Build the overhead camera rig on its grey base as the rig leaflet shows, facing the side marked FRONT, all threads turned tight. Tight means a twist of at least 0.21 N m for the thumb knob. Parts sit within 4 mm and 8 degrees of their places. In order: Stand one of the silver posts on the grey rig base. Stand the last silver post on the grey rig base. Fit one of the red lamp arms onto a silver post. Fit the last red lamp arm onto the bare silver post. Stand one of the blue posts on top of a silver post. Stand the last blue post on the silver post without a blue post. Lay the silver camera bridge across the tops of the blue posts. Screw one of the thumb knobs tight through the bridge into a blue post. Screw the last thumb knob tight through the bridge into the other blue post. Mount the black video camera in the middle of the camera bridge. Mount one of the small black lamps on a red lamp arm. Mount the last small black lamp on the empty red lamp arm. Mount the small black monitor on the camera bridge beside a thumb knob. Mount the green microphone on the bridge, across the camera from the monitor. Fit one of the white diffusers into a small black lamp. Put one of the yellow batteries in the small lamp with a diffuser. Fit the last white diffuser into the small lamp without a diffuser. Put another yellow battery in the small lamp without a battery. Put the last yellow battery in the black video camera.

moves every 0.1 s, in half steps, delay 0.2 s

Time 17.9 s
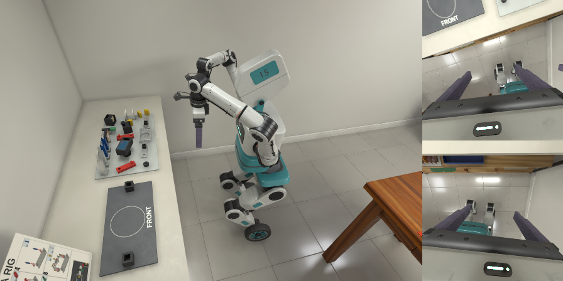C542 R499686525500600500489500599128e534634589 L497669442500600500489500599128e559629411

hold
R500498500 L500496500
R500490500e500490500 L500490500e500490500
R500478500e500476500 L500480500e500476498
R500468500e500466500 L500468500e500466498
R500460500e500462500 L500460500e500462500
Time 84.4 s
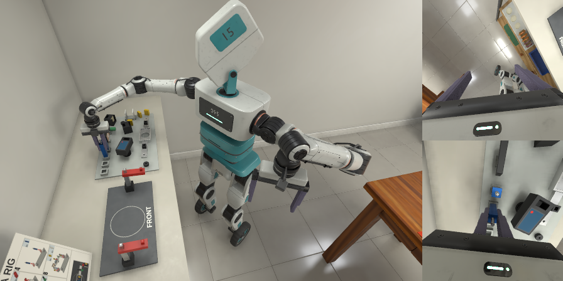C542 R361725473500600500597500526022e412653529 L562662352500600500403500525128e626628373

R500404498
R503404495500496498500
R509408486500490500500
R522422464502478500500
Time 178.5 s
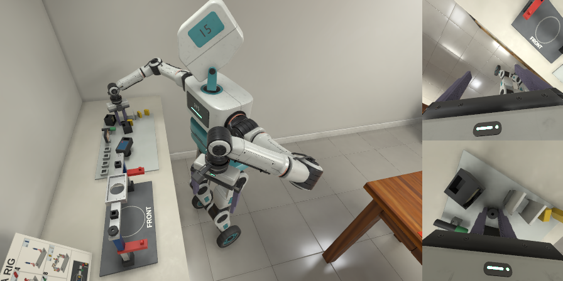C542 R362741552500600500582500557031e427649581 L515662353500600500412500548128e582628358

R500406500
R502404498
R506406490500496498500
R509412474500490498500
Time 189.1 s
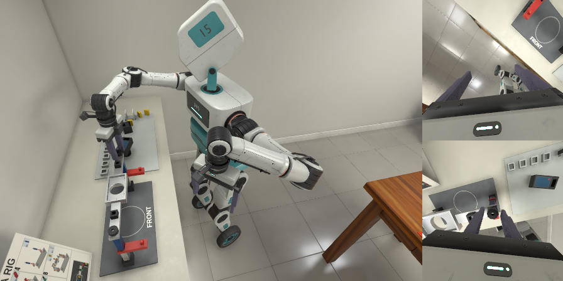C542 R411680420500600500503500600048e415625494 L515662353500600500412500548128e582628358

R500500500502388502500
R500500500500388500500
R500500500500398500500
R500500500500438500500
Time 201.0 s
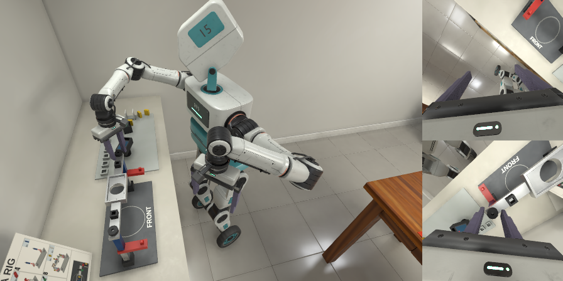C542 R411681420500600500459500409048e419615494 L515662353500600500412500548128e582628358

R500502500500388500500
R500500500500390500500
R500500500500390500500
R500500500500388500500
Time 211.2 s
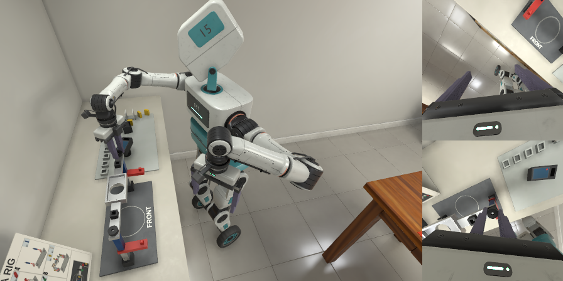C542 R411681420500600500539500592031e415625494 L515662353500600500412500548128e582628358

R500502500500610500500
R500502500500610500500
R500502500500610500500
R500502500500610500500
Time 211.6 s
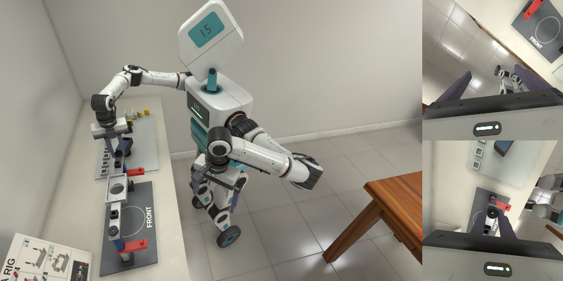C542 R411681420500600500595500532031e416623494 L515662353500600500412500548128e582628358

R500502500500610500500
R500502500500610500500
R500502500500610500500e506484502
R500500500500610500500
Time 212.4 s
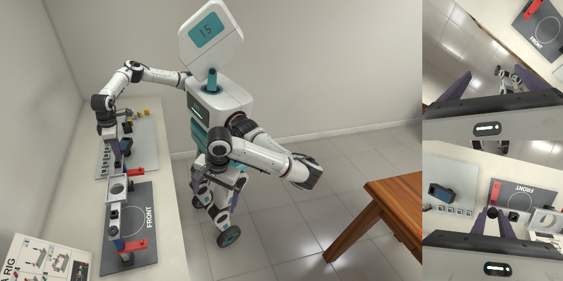C542 R411681420500600500520500402031e418617494 L515662353500600500412500548128e582628358

R500502500500610500500
R500502500500612500500
R500500498498604500500
R498500500500564500500
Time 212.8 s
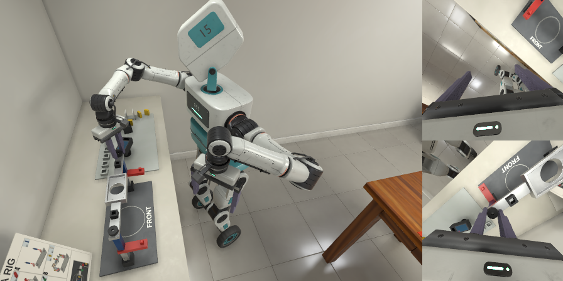C542 R411681420500600500441500419030e419615494 L515662353500600500412500548128e582628358

R498500500500524500490
R500500500500506500490
R500500500500502500490
hold
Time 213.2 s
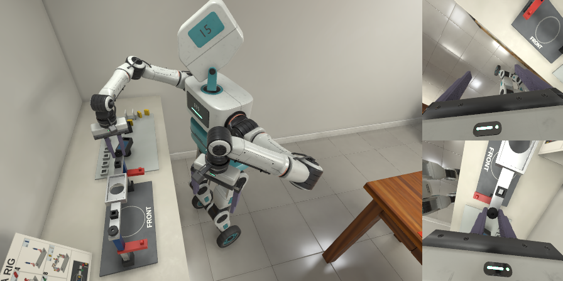C542 R411681420500600500410500457031e420613494 L515662353500600500412500548128e582628358

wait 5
R500500500500526500500
R500500500500544500500e508486500
R500500500500532500490
R500500500500514500490
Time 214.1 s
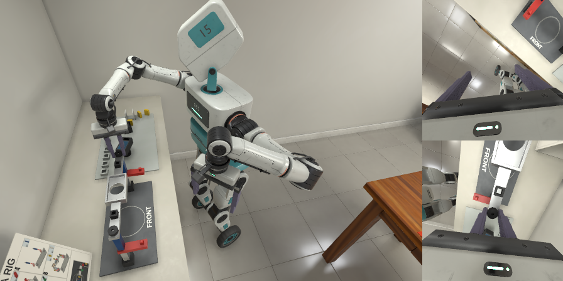C542 R411681420500600500405500468032e420613494 L515662353500600500412500548128e582628358

R500500500500504500490
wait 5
R500500500500502500517
hold
hold
hold
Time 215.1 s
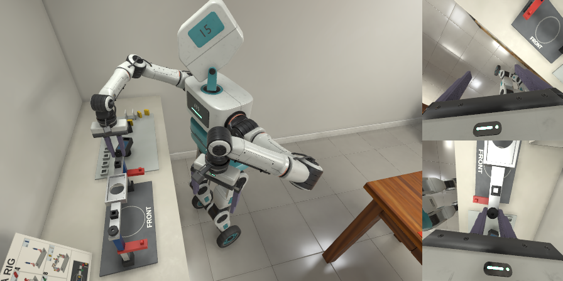C542 R411681420500600500403500477031e421611494 L515662353500600500412500548128e582628358

R500500500500500500500
hold
R500488500
R500468502500498500500
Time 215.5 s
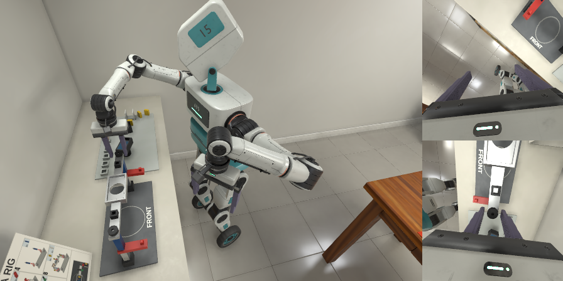C542 R411681420500600500403500477048e421611494 L515662353500600500412500548128e582628358

R496462508500488500530
R493474520500474500500
R487496535500454500500
R480520551500434500500
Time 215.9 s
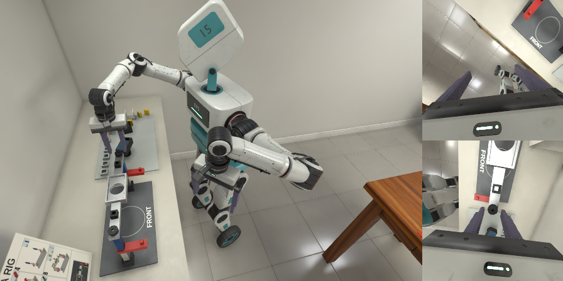C542 R410675421500600500404500471048e422609495 L515662353500600500412500548128e582628358

R477536563500420500500
R477544567500412500500
R477546569502408500500
R475544569502408500500
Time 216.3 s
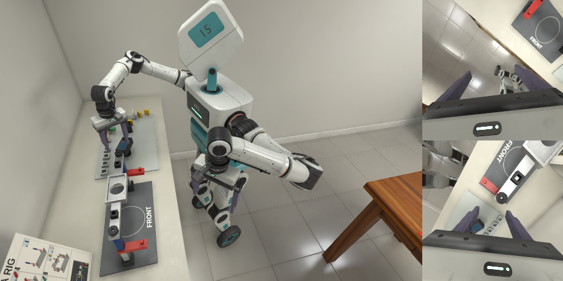C542 R406680433500600499433499426078e416611506 L515662353500600500412500548128e582628358

R475544569502408500500
R475544571502408500500
R475544571500408500500
R475544569500408498500e493528566
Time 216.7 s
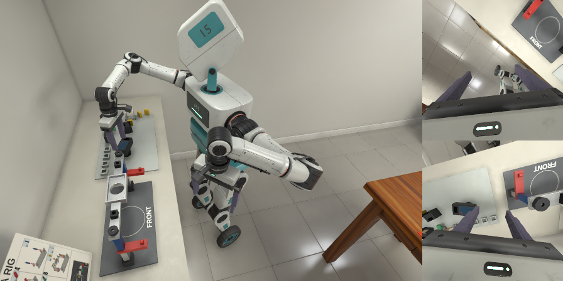C542 R400690448499600500497500400078e409619521 L515662353500600500412500548128e582628358

R475544569502408500500
R475544571502408500500
R477544569500408500500
R477544567500410500500
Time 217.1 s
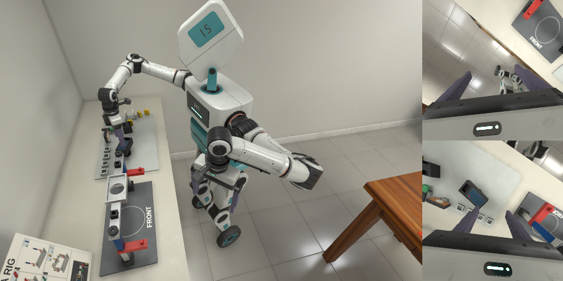C542 R395700464500600500563500422078e407626536 L515662353500600500412500548128e582628358

R479538561502420500500
R482530551502434500500
R487526535500454500500
R493524518500476500500e505502514
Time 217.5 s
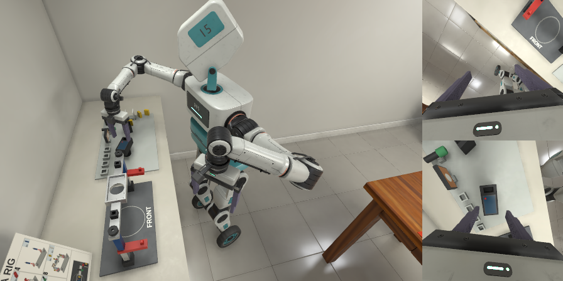C542 R390709478500600500597500476078e409633549 L515662353500600500412500548128e582628358

R498520508500490500500e500502500
R500514502e500504502
R500510500
R498506500
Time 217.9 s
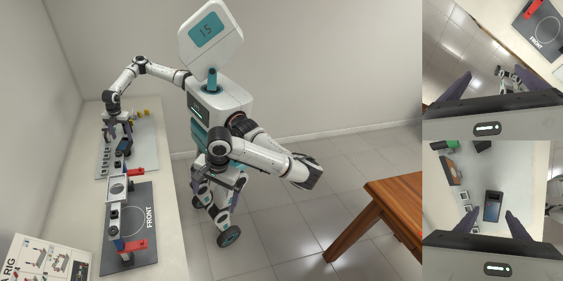C542 R389714482500600500600500493078e410635553 L515662353500600500412500548128e582628358

hold
hold
R500500500
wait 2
R502518500502498500500
R502536500
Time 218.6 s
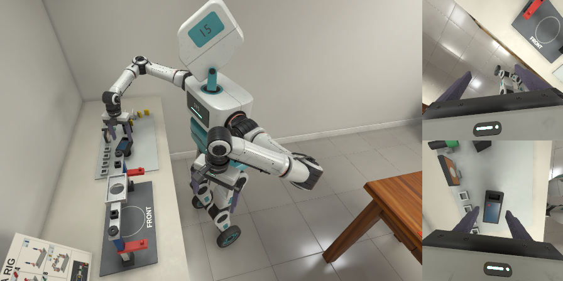C542 R388715482500600500600500493078e410636553 L515662353500600500412500548128e582628358

R500546500
R498546500
R500540500
R500530500
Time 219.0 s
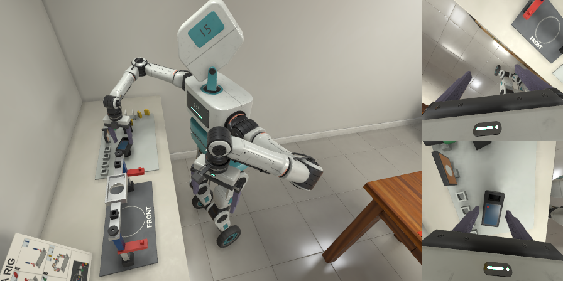C542 R389721482500600501600500494078e409638552 L515662353500600500412500548128e582628358

R500516500
hold
hold
R500498500500500500460
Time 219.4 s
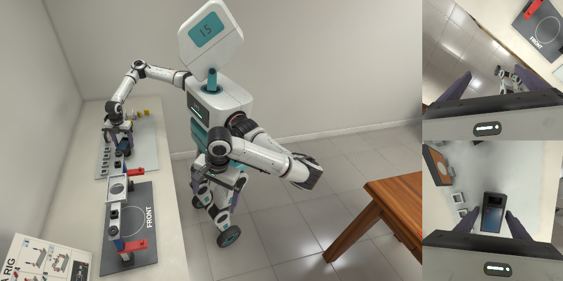C542 R388728482500600501600500494078e408641551 L515662353500600500412500548128e582628358

R500500500500500500460
R500500500500500500460
R500500500500500500460
R500500500500500500490
R500500500500500500490
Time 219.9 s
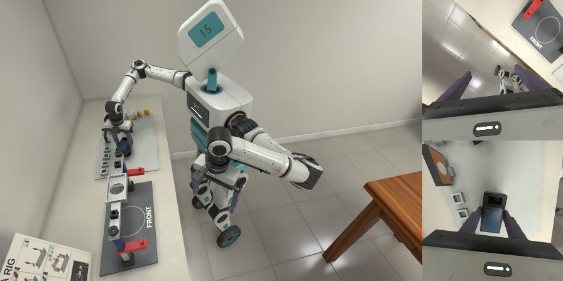C542 R388728482500600501600500494057e408641551 L515662353500600500412500548128e582628358

R500500500500500500490
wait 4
R500478500
R500454500
R500428498
R502412498
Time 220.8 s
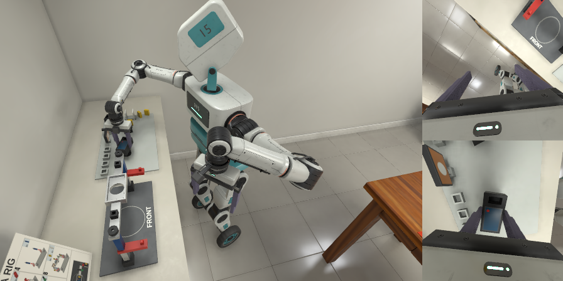C542 R389727482500600501600500494058e409640552 L515662353500600500412500548128e582628358

R498404496e506462502
R496404492500502500500e506458498
R493404484500506500500
R489402474500510500500
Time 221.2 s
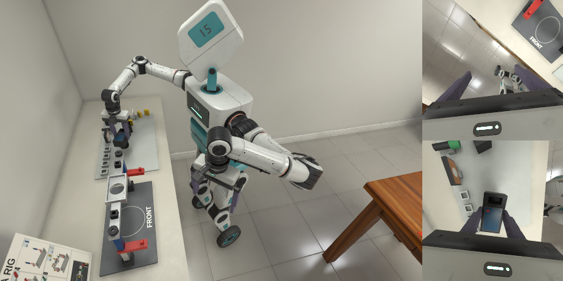C542 R388709482500600501600500494058e410634553 L515662353500600500412500548128e582628358

R482396463500514500500
R476392453500518502500
R474392449500522502500
R476394447500522502500
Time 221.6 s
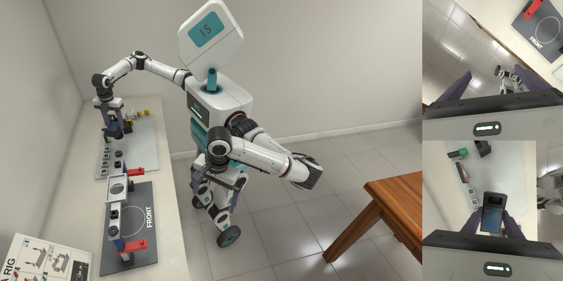C542 R386687476501600500599499486058e410626547 L515662353500600500412500548128e582628358

R476402451500520502500e511450423
R478414457500516502500e515456429
R485436469500512502500e514470445
R489460480500508502500e510482464
